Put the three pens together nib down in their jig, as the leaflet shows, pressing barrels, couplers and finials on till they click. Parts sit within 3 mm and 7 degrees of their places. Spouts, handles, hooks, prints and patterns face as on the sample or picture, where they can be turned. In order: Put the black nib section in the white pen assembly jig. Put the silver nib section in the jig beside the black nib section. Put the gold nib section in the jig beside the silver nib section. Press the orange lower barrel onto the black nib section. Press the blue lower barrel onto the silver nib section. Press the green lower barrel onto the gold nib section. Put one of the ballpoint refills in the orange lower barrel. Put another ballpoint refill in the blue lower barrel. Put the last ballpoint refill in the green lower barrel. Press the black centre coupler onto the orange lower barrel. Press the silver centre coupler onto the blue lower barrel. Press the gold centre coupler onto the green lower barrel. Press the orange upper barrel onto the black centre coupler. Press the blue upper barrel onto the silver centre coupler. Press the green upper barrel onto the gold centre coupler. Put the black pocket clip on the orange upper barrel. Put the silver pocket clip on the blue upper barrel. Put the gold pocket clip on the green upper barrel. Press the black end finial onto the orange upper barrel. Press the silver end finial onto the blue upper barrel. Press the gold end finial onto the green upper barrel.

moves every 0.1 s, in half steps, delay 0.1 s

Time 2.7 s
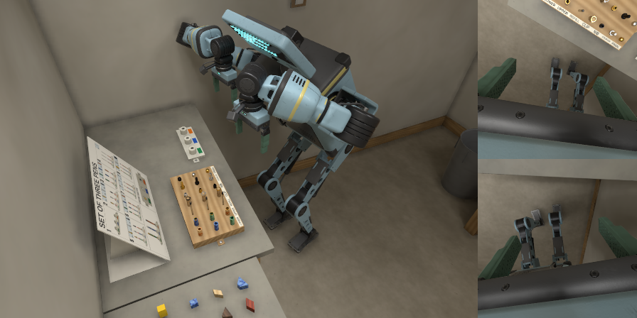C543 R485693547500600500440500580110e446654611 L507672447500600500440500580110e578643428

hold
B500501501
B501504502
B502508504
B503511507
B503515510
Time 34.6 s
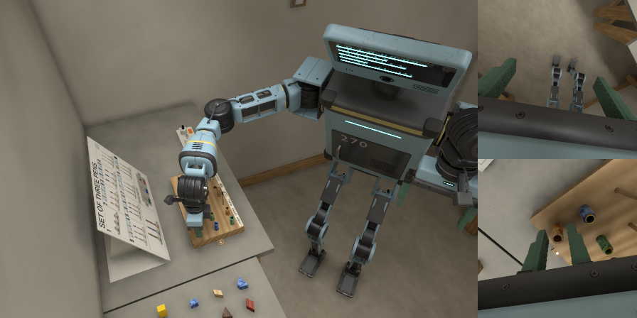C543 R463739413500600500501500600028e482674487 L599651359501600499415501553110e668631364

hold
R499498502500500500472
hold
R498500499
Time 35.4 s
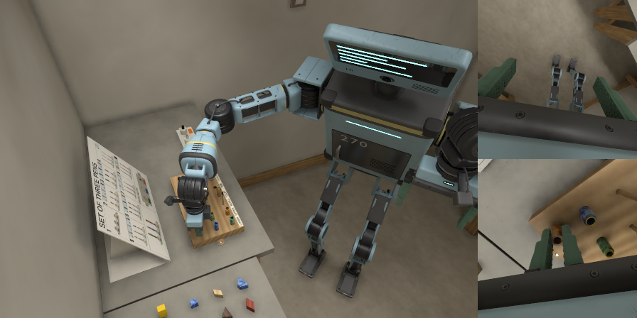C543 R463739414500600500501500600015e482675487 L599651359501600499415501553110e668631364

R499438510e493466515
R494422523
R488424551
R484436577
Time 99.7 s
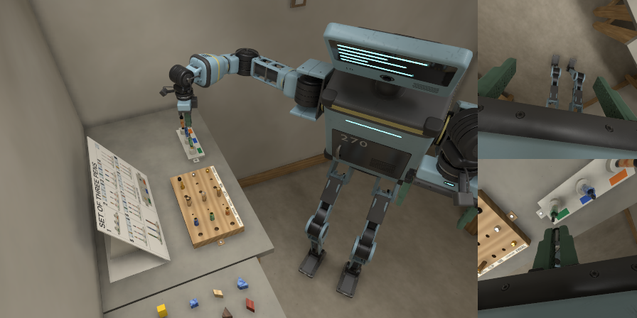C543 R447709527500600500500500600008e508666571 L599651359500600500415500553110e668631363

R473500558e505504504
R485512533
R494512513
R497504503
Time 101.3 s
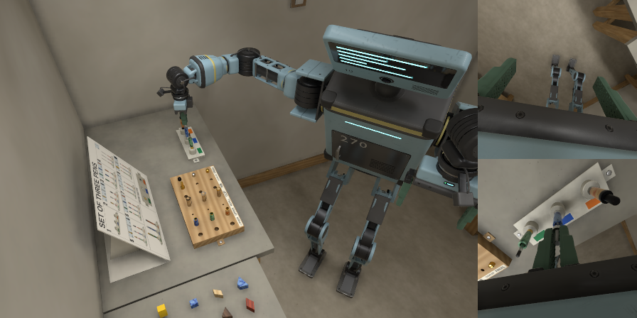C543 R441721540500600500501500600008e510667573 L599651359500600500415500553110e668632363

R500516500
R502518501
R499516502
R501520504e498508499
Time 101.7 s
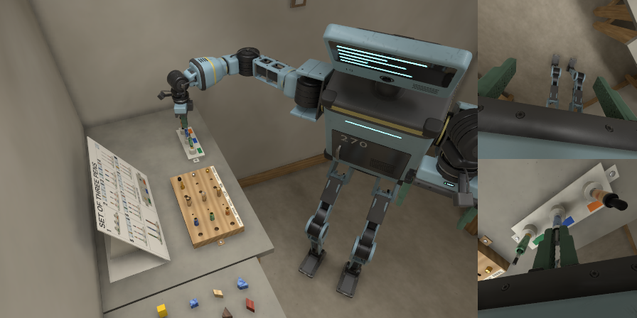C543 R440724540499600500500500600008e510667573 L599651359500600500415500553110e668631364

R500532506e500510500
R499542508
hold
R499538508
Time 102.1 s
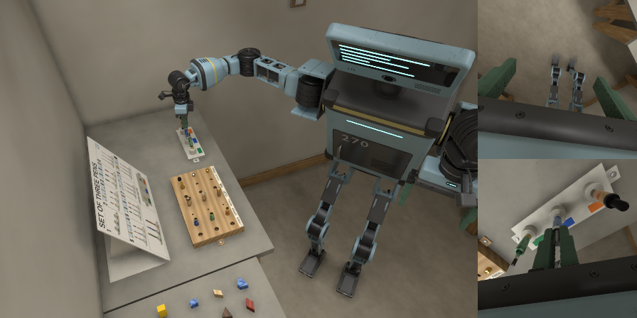C543 R441725541499600499500501600009e510668573 L600651359500600500415500553110e668631364

hold
hold
R499520504
R498502499501500498514
R498500499501500498500
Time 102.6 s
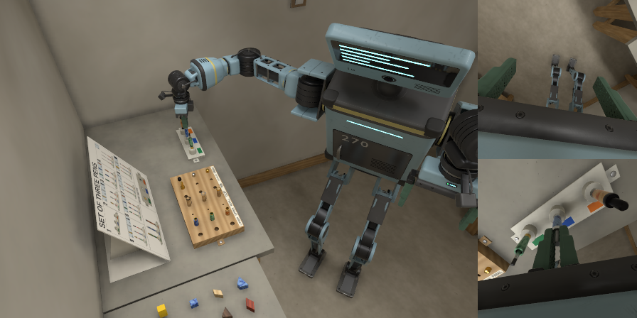C543 R441725541499600499500501600008e510668573 L600651359500600500415500553110e668631364

hold
hold
R501496498
R500488500
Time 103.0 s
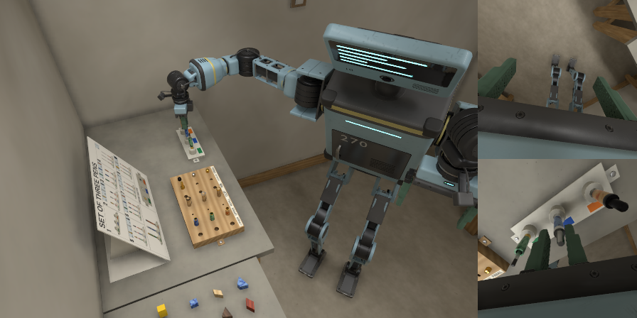C543 R441725541500600500500500600022e510668573 L599651359500600500415500553110e668631364

R500476500
R500464500
R499458496e495498496
R502466475e492502493
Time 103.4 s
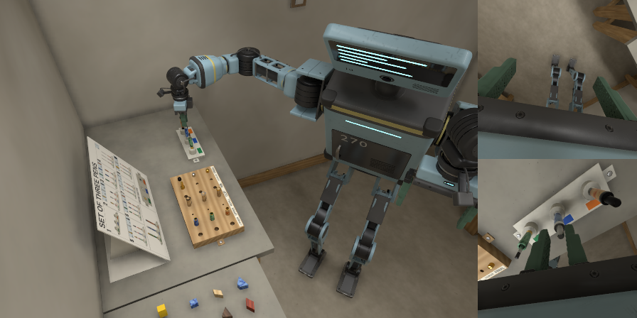C543 R440720541500600500500500600022e510667573 L599651359500600500415500553110e668631364

R501478450e480502483
R501494425
R504508409
R504516403
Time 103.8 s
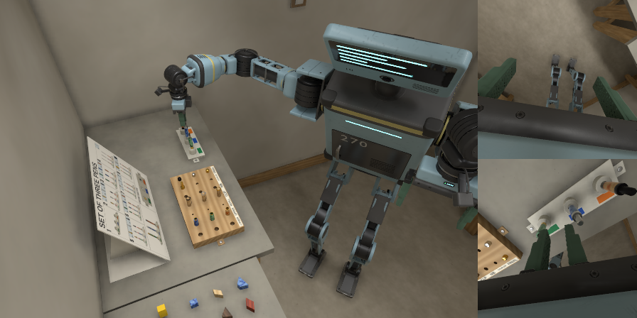C543 R441715530500600500500500600022e506667569 L599651359500600500415500553110e668631364

R505522401
R505522401
R504520403
R504520403
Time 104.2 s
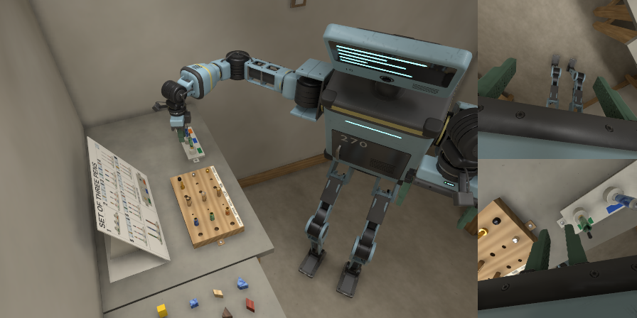C543 R441719509500600500500500600022e497665560 L599651359500600500415500553110e668631364

R505522401
R505522401
R504522403
R504524404
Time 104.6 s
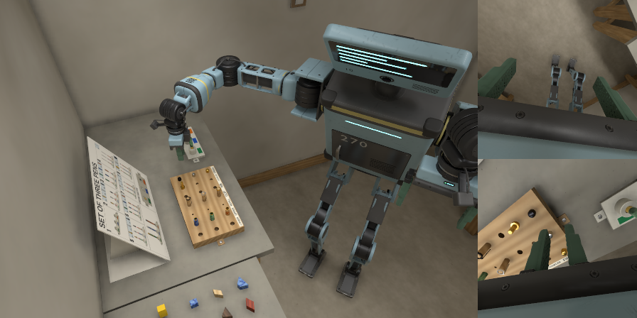C543 R442723487500600500501500600022e489665547 L599651359500600500415500553110e668631364

R503526413e472500432
R503526438e481500448
R502522463e489498469
R501514485
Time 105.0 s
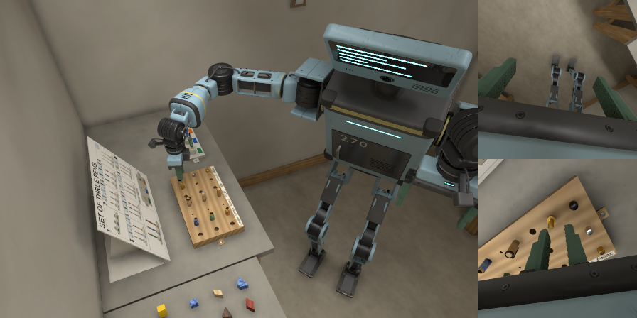C543 R443729469500600500500500600022e483665533 L599651359500600500415500553110e668631364

hold
hold
hold
R499526502
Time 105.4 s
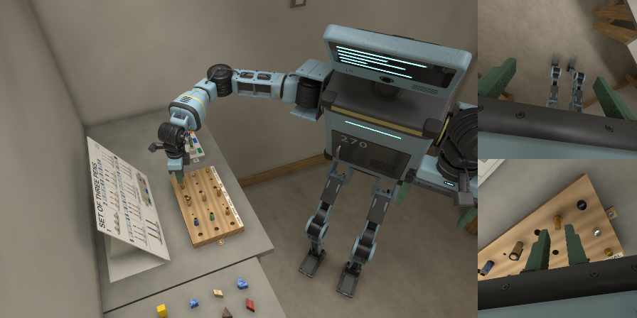C543 R443731467500600500501500600022e482665531 L599651359500600500415500553110e668631364

R499550502
R499548502
R499532502
R499516502
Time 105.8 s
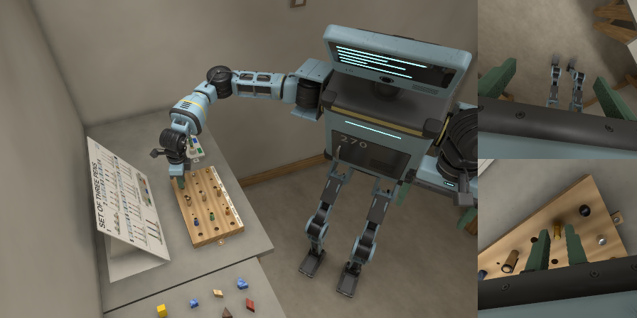C543 R443738467500600500500500600022e482667530 L599651359500600500415500553110e668631364

R500504500
hold
R500500500500500500478
R500500500
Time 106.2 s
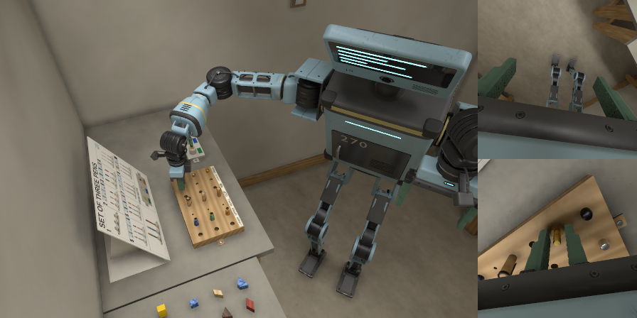C543 R443740467500600500500500600022e482667530 L599651359500600500415500553110e668631364

hold
hold
R500498500
R500486500
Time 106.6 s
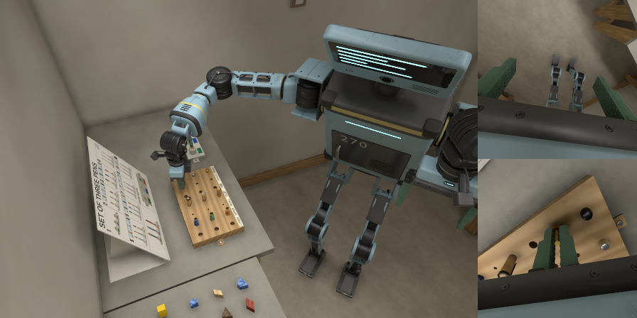C543 R443740467500600500500500600008e482667530 L599651359500600500415500553110e668631364

R501472504
R501460528
R503454556
R506452580
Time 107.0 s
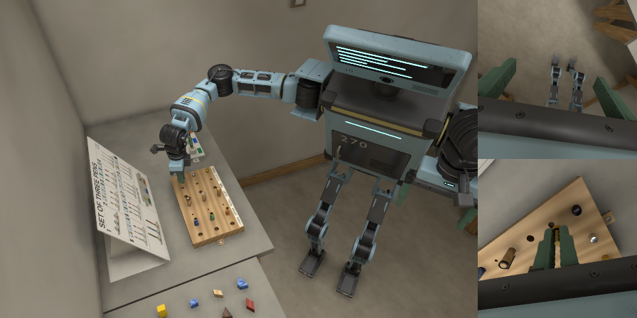C543 R443733471500600500500500600008e483666533 L599651359500600500415500553110e668631364

R507454595
R507454601
R507456601
R505456601
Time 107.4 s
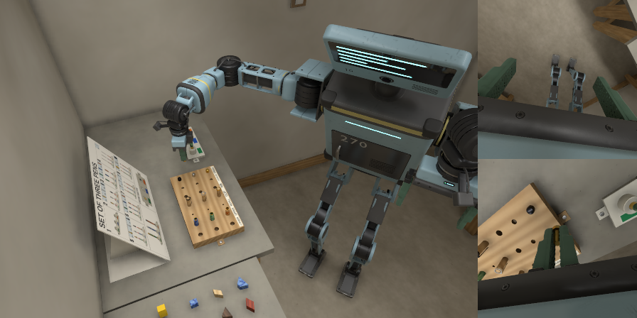C543 R445723492499600499500501600008e490665550 L599651359500600500415500553110e668631364

R505456601
R507456601
R507458595e543508548
R506468573e530510531
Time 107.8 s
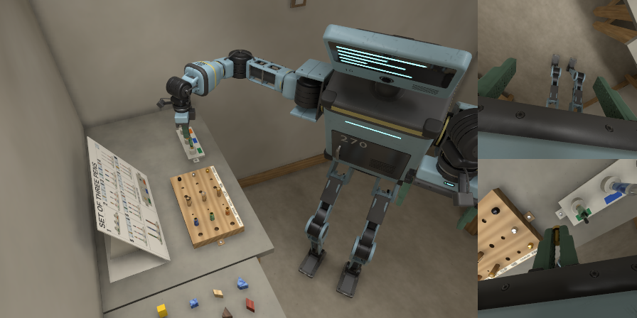C543 R446713514500600500500500600008e501666564 L599651359500600500415500553110e668631364

R503480549
R501490523
hold
hold
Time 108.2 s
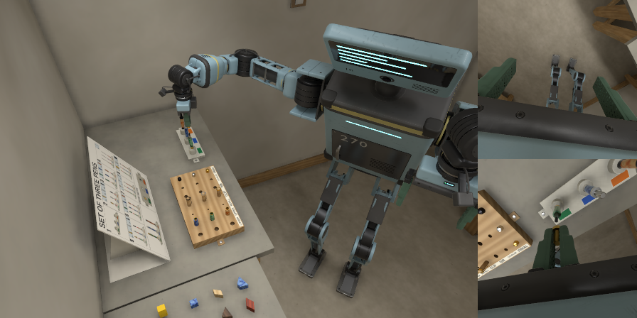C543 R447710523500600500500500600008e506667570 L599651359500600500415500553110e668631364

hold
R498522499
R499540497
R499538497
R498526499
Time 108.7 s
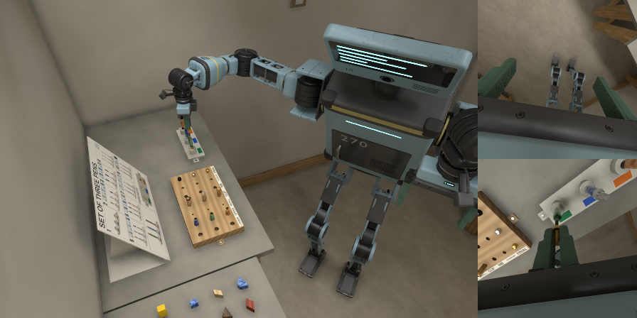C543 R447714523500600500500500600008e506667570 L599651359500600500415500553110e668631364

R499524502
R499528502
R497526501e500508500
R498518499
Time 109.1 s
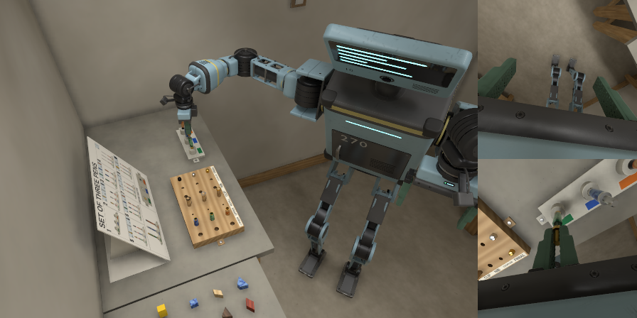C543 R447720523500600500500500600008e507667570 L599651359500600500415500553110e668631364

R500516500
R502516501
R503518503
R505520504
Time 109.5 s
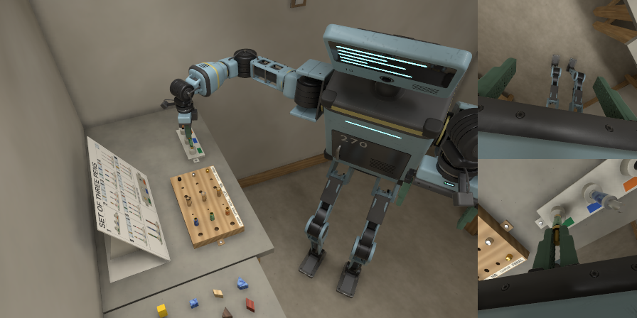C543 R447724523500600500500500600008e507668570 L599651359500600500415500553110e668631364

R506530506
R504538508
R502538507
R500538506
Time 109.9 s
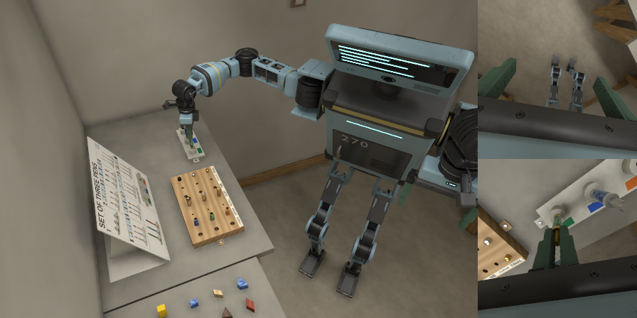C543 R447725523498600499500501600008e508667571 L600651359500600500415500553110e668631364

hold
hold
R499518502
R500502500503502497514
